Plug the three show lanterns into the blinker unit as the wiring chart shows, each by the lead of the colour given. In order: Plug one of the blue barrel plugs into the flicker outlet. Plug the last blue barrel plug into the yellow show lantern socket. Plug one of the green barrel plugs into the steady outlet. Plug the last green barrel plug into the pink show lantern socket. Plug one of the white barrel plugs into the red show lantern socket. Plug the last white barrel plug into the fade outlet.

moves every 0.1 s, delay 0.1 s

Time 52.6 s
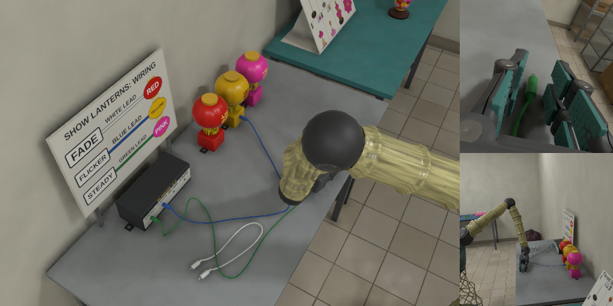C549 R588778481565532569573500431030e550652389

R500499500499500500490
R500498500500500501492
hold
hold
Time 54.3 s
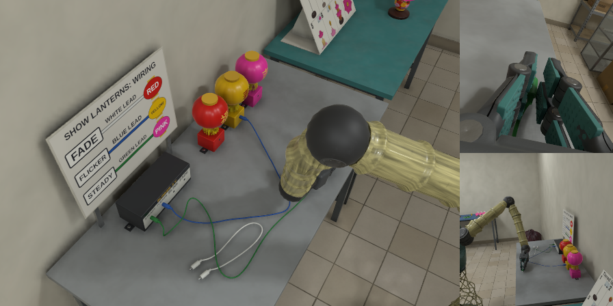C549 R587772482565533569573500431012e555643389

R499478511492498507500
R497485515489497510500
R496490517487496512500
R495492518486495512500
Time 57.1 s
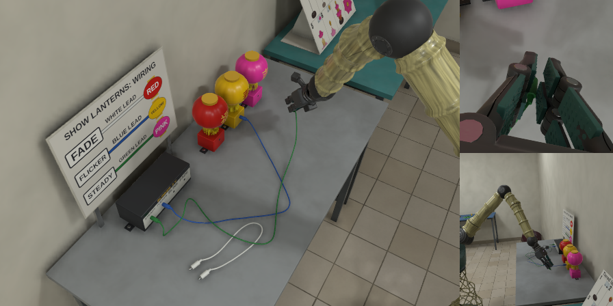C549 R560762538472577557590499544012e576625430

R496505507512486508500e464540489
R497505507512486509500e473538500
R498505507511486510500e475540505
R498505507511486510500e480539511
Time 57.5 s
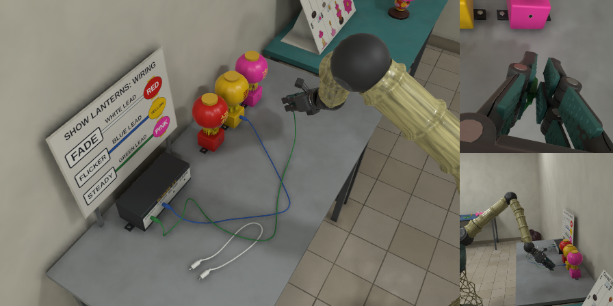C549 R558764542450560562577500563012e564641429

R498506507511487510500
R499506507510487511500
R499505508509487512500
R497506509508488511500
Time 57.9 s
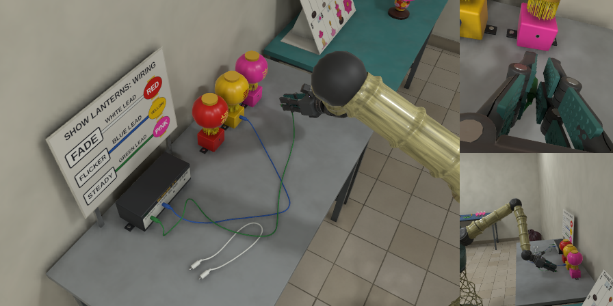C549 R557766546433545559566499576012e561654439

R493508509506489509500e508520535
R490508509504493506500
R488506509501497504500
R490502505500499502500
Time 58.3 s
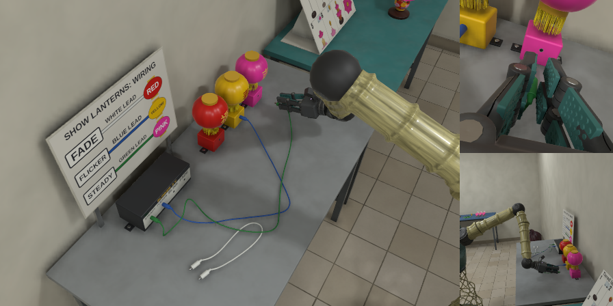C549 R553770550421532553555499583012e563660449

R494498501
R499496498
hold
hold
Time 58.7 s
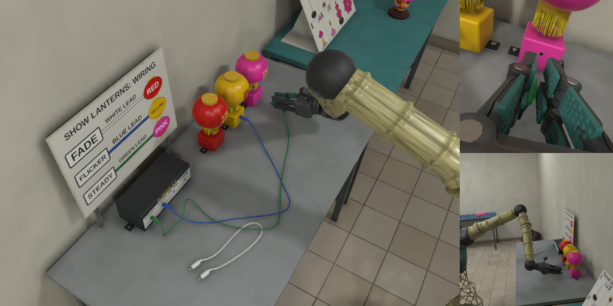C549 R550771553421532552555500583012e563659448

hold
hold
hold
hold
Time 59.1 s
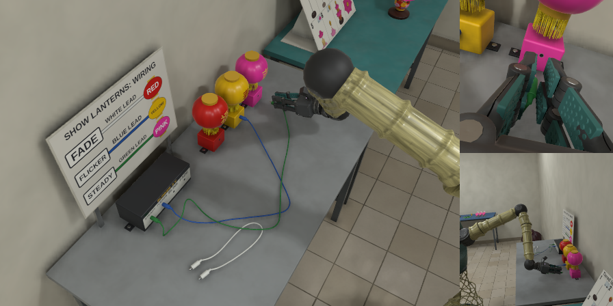C549 R551770552421532552555500583012e563658447

R502499497
hold
hold
hold
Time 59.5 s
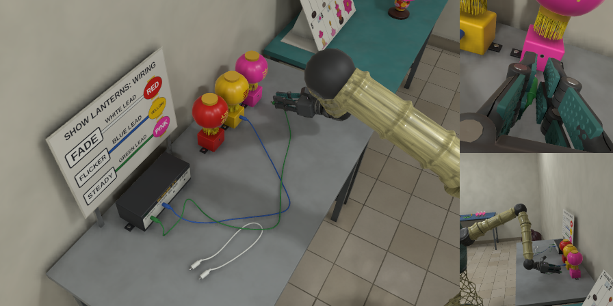C549 R551769551421531552555500583012e563658447

hold
R488505513
R478507524e504515519
R479507523e505513518
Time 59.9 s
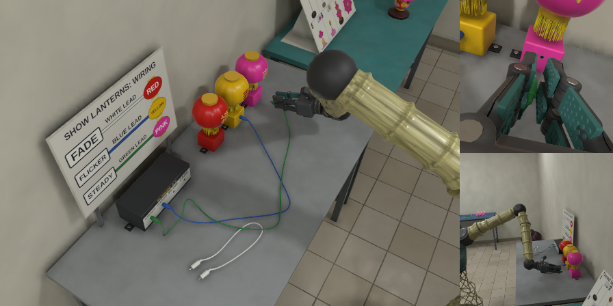C549 R548770554421531552555500584012e563661450

R485506516
R489504510
R492501505
R494499503
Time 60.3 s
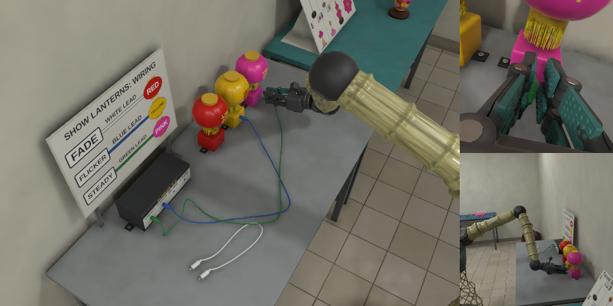C549 R542772561421532552555500584012e564664452

R496498501
R497497500
R496496500
hold
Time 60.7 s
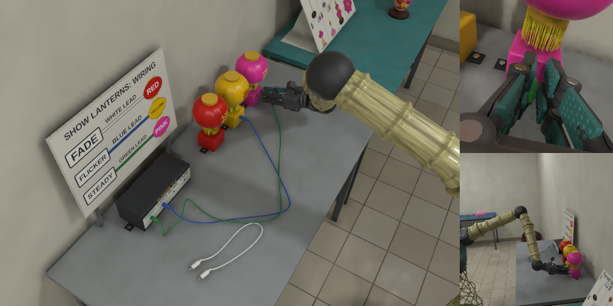C549 R541772562421533552555500584012e563663451

R496496500
hold
hold
hold
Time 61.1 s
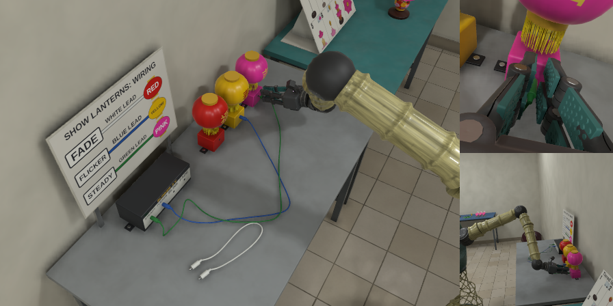C549 R541771562421533552555500583012e563663451

R495501502
R493502503
hold
hold
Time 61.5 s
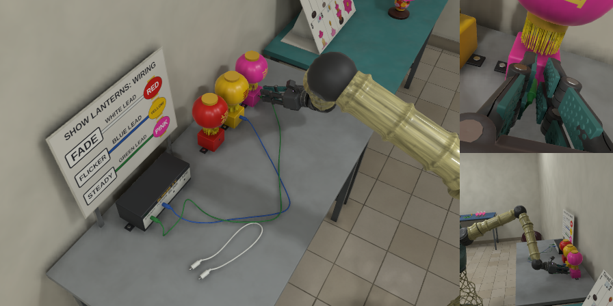C549 R540771562422533553556500583012e563664452

R499502500500499501500
R503503497e503500505
R505504497
R503502498
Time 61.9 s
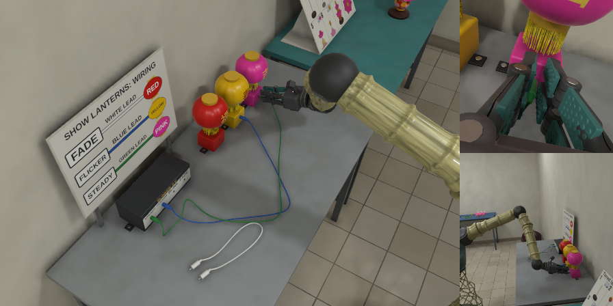C549 R541773561421532552555500584012e564664453

R500499499
R498496499
R496494499
R493494501
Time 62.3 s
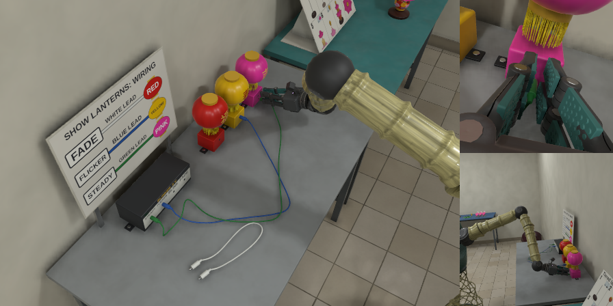C549 R541774562421534551555501584012e564663451

hold
R494497501
hold
R495501502
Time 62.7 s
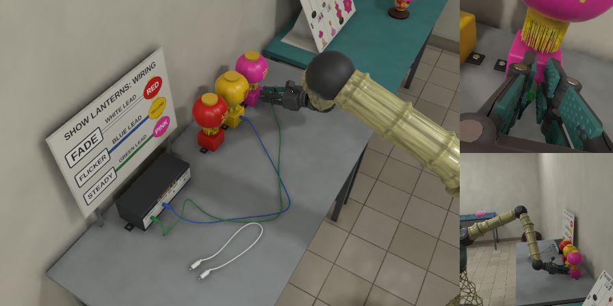C549 R540772562421533552555500583012e563663451

hold
hold
R498502501
R502502499
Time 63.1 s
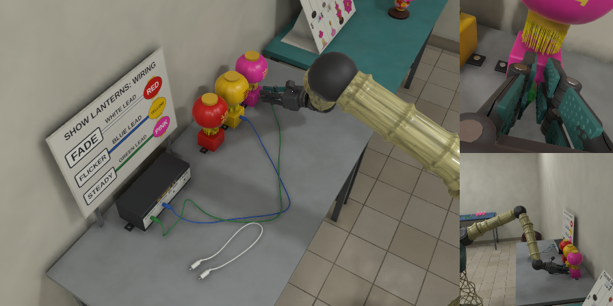C549 R540772562421533552555500583012e564664452

R503501498
R503499499
R500496500
R497496501
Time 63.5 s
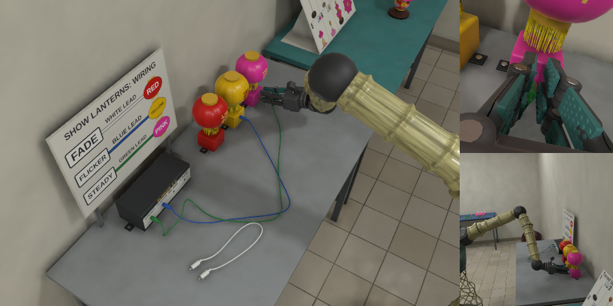C549 R540772562421532552555500584012e564664452

R496496501
R495496501e503502506
R495496501
hold
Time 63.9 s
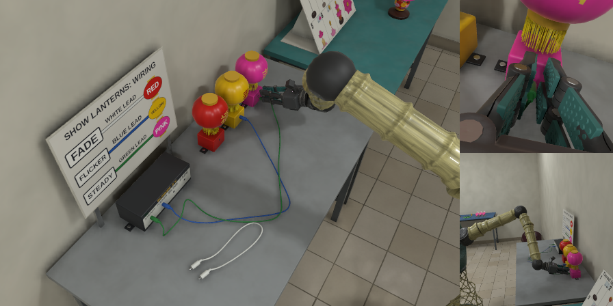C549 R540771562421534552555500583012e564662451

hold
hold
hold
hold
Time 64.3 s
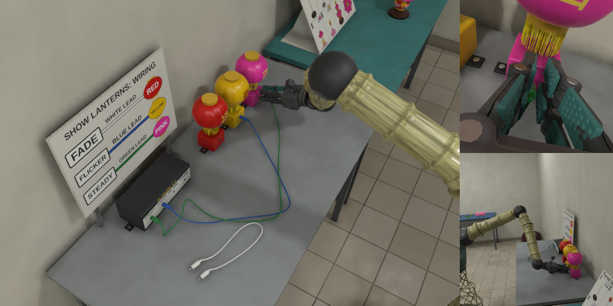C549 R540771562421533552555500583012e564663452

hold
R496500502
R494499503
R491499504
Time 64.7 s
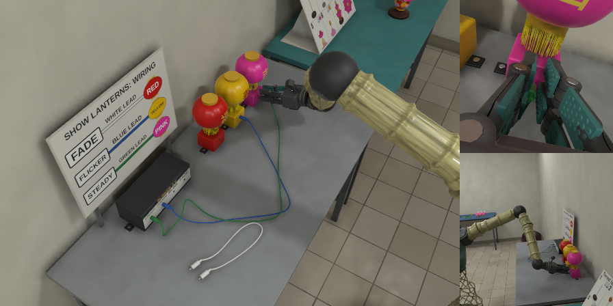C549 R540771562421533552555500583012e564663452

R489500505
R488502507
R489503506
hold
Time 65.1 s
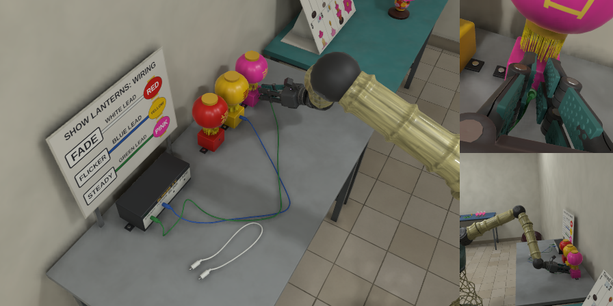C549 R537771564421533552555500584012e564664453

hold
hold
hold
hold
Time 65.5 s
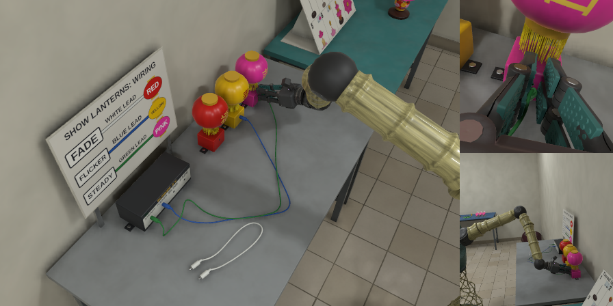C549 R537771564421533552555500584012e564664452

hold
hold
hold
hold
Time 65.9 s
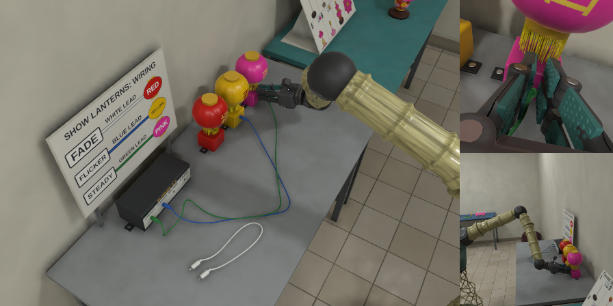C549 R537771564421533552555500584012e564663452

hold
R500500499
R501502499
hold
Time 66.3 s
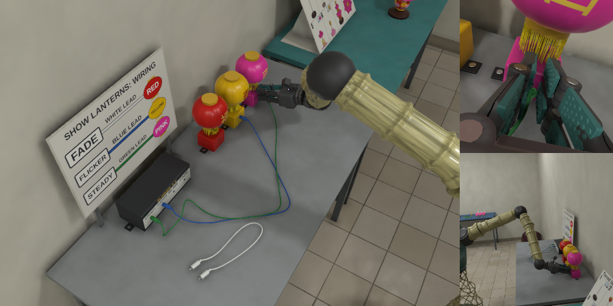C549 R537772564421532552555500584012e564664452

R501501499
hold
hold
hold
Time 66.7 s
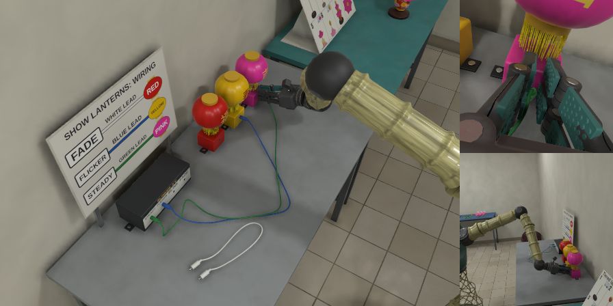C549 R537772564421532552555500584012e564664452

R501499499501500500518
R500500499
R499502500
hold
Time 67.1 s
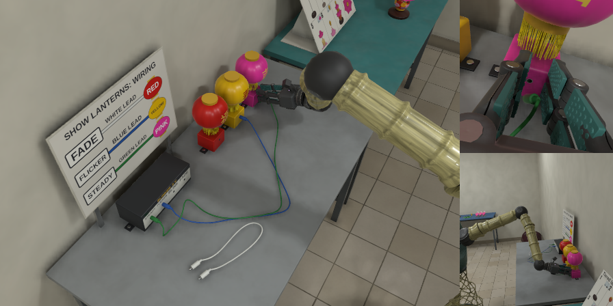C549 R537772565421532552555499584030e563664452

hold
hold
hold
hold
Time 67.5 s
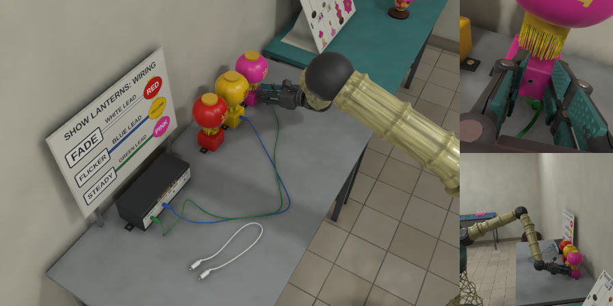C549 R537772564421532552555499584029e563664452

hold
hold
R502500499499499500500
R505498497499498500500
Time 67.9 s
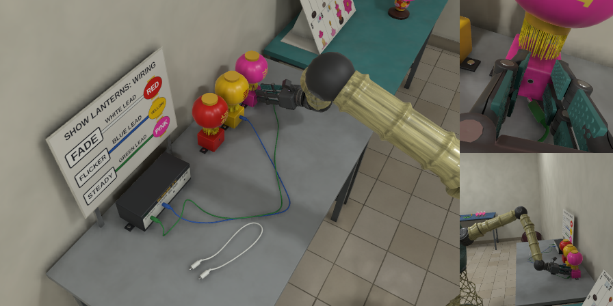C549 R537772564421532552555500584029e564664452

R510494495500495500500
R514491495500491500504e507505514
R514491498500487500500e510510522
R512492502500484500505e511517527
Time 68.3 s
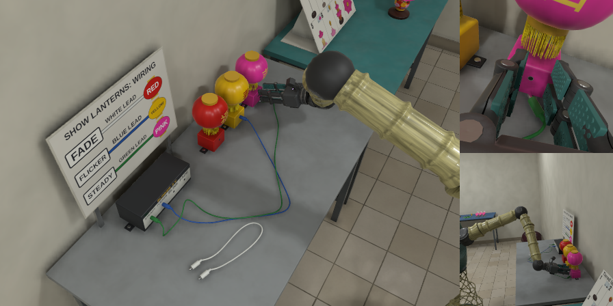C549 R542769563415532542544500590034e565664455

R510494504500482500500
R509495506500481500503
R509495507500481500500
R509495506500482500500
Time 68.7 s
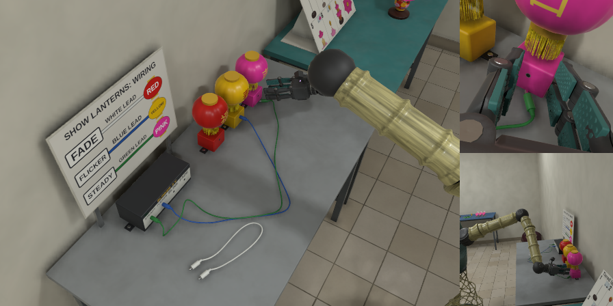C549 R545768566408533521522500598039e569671463

R507496503500486501500
R505496500500491501500
R503497498
hold
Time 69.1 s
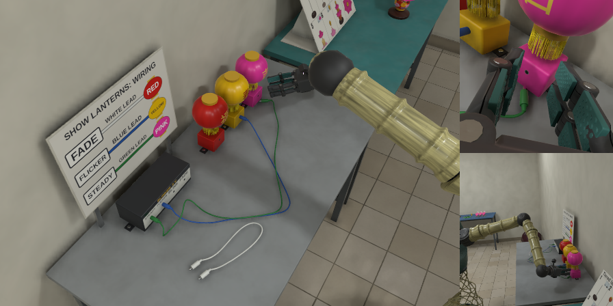C549 R546767568406533504504501600039e571674467

hold
R503495495500499500500
hold
hold
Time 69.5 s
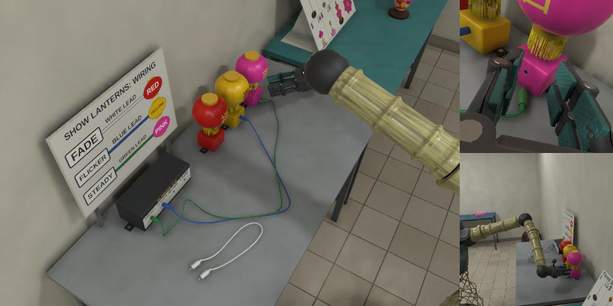C549 R547766568406533503504501600039e570673466

hold
hold
R499502497
R498503498500500500500
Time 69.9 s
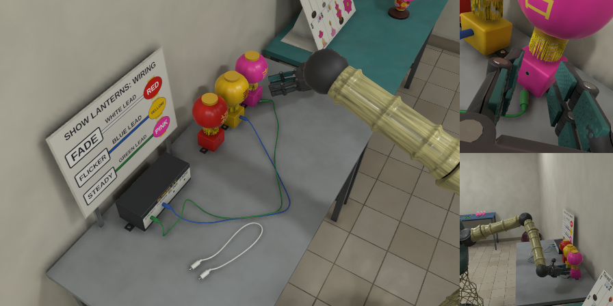C549 R547766568406533503504500600039e570672465

hold
hold
hold
R500503498
R498502496 B500500499
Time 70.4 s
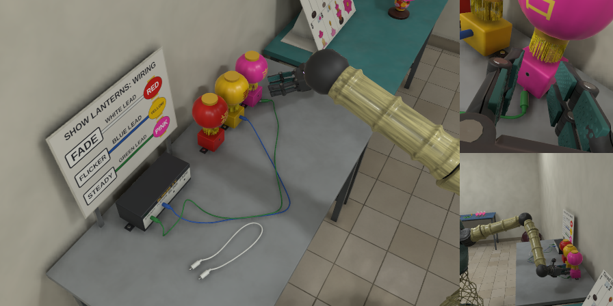C549 R546766568405532504504500600039e570672465

B501500497
R498502497500499500500e514519525 B502500495
R498502496 B502500493
R496502494500498499500 B502500491
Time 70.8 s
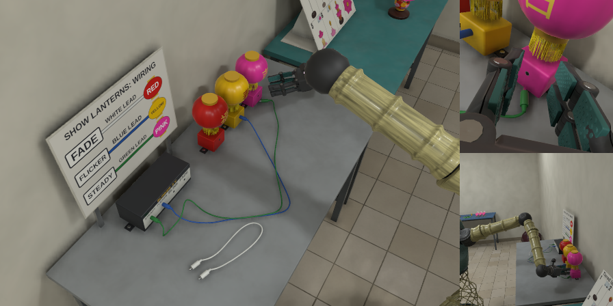C549 R547766568405532504504500600039e571671467

R493502493 B503500489
R490502491500498500500 B504500487
R488502489499498500500 B504500486
R487502487499497500500 B504500485
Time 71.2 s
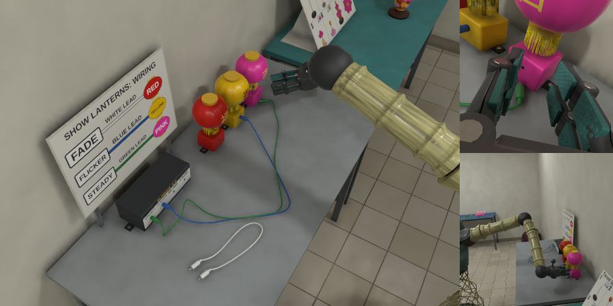C549 R550766570406532505506500600039e573671469

R484502485500497500500 B505500483
R482502483500497499500 B505500481
R479501482500496499500e506514513 B506500480
R477501481500496500500 B506500480
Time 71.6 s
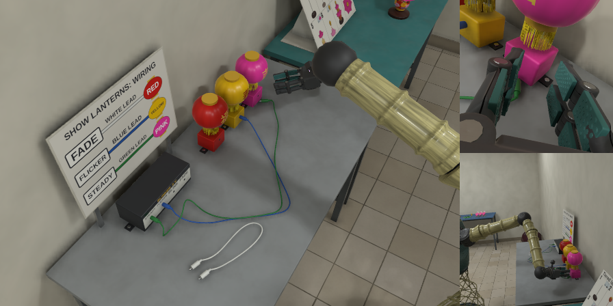C549 R553766572406533506507500600039e575669472

R476501479500496500500 B506500479
R474501477499495500500 B507500478
R473502477499495500500 B507500476
R473502477500495500500e502515509 B507500476
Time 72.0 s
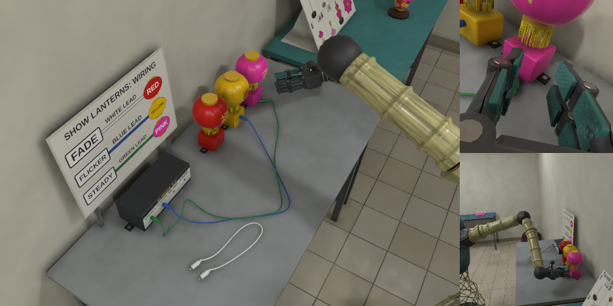C549 R553766572406532506507500600039e577667474

R472501476500495500500e501513507 B507500476
R470502475500495499500e499514506 B507500476
R468502475500495499500e498515505 B507500475
R469502475499495500500 B507500475
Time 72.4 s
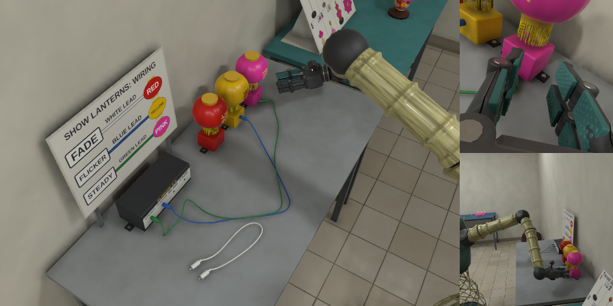C549 R554766572406533507507500600039e580664476

R469502475499495500500 B507500475
R468502474500495500500 B507500476
R468502475500495499500e496513503 B507500476
R468502475500495500500 B507500477
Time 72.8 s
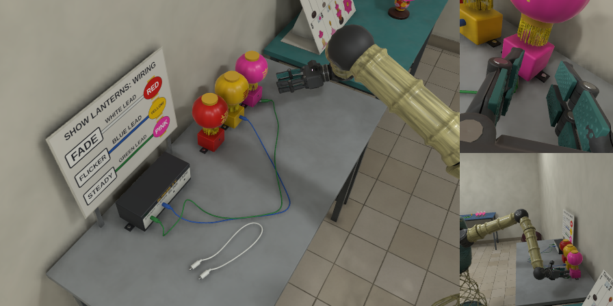C549 R554766572406532507508500600039e582662478

R470502476500495500500 B507500477
R469503476499495500500 B506500478
R470503477499495499500 B506500479
R471502479500495500500e495511500 B506500481
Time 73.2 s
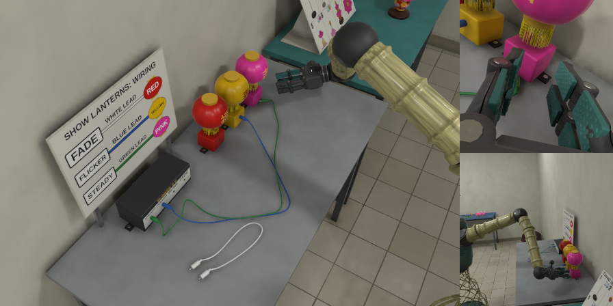C549 R554766571406532507507500600039e583662480

R472502479500495500500e496508500 B506500482
R474502481500496500500e495507498 B505500483
R476502482500496500500e494507497 B504500484
R478502484500496500500e494507497 B504500486
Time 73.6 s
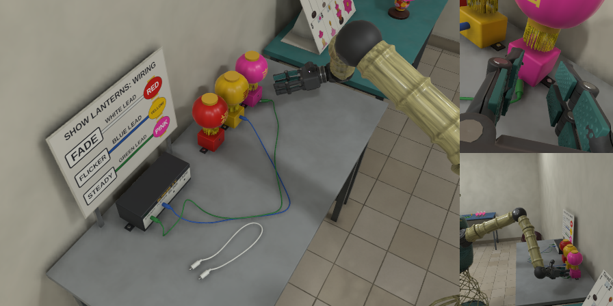C549 R551766570406533506506500600039e585662482

R479501485499497500500e494506497 B504500488
R481501486499497500500e494504496 B503500489
R484501487500497500500e495503496 B503500491
R486501489e495503496 B502500493
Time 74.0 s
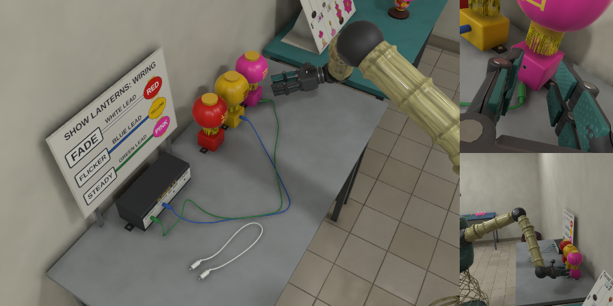C549 R549766569406532504505500600039e585662482

R487501491500498500500e496501496 B502500494
R490500493 B501500496
R492500494500499500500
R492500495500499500500
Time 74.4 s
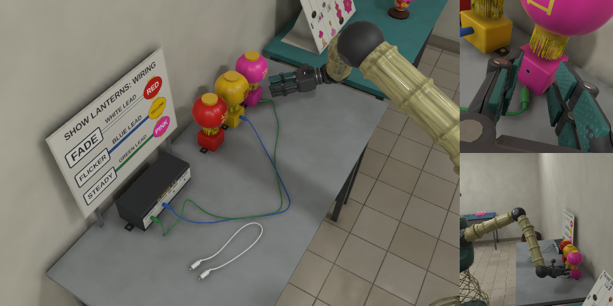C549 R547767567405532504504500600039e585662482

R493499495
R496499496
hold
hold
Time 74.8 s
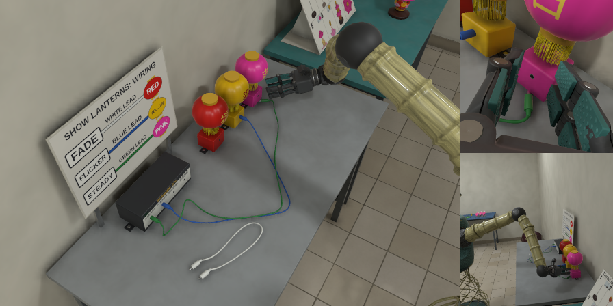C549 R545767566405532503503500600039e584662481

hold
hold
R499501501500504501494
R498504502500508501484
R497508502501510501500
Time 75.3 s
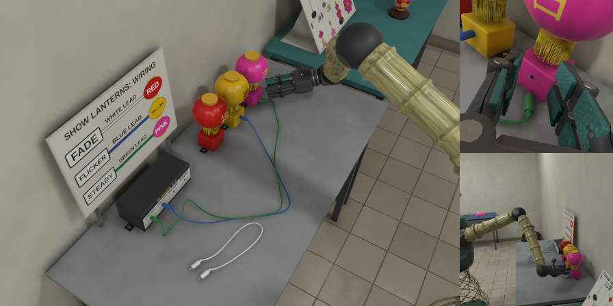C549 R544768566405532507507501600034e584662481

R497512502501510501497
R498516502500507501500
R500518501500504501500
R501517500
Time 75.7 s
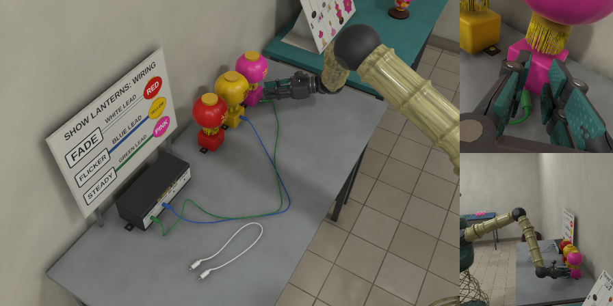C549 R543773567406530518519500598022e583665481

R500513499
R500508498e502505505
R501504498
hold
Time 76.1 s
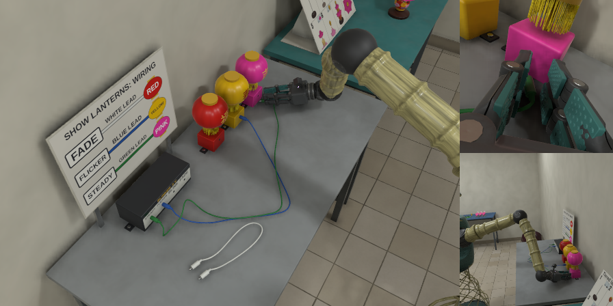C549 R543779568406530519519500598022e583667483

hold
R500499499
R500498500500500499496
R500497500
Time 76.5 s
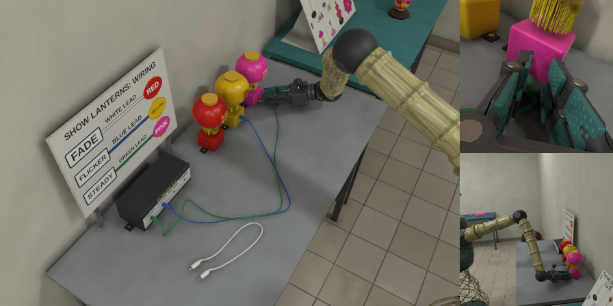C549 R543779567407530519520500598022e583667483

R500498499500500500500
hold
R500498499500500500493
hold
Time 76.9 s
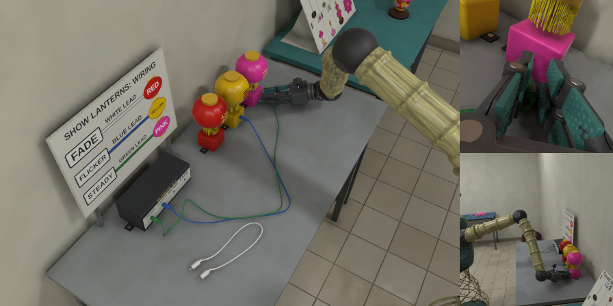C549 R543778568407530519520500598015e583667482

hold
R500499499500500500493
R500499499500500500493
R500499500500500500494
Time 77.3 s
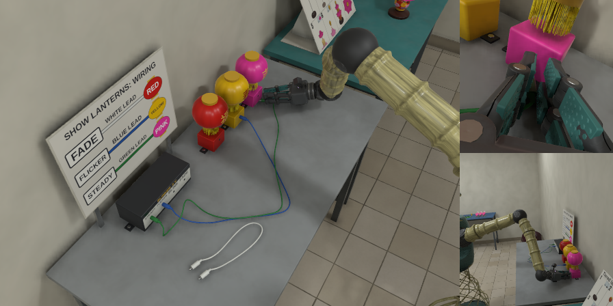C549 R543778567407530519520500598012e583667482

hold
hold
hold
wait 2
R502497498
